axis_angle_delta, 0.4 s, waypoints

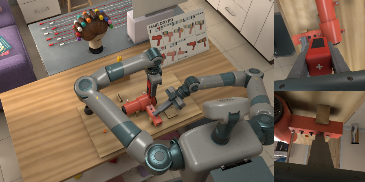R 446 103 94, -13 81 -58, -99 -16 0, 0. L 509 115 233, 0 1 -100, 100 5 0, 42. Base. Camera -367 462 1502, 57 -17 -80, -29 -96 0

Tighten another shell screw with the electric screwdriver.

right position: 0.0 0.0 -0.4; rotation: -0.97 0.23 -0.02 0.6
left position: 0.0 -0.1 -0.6; rotation: -0.95 0.30 0.07 0.5; gripper: 3.2
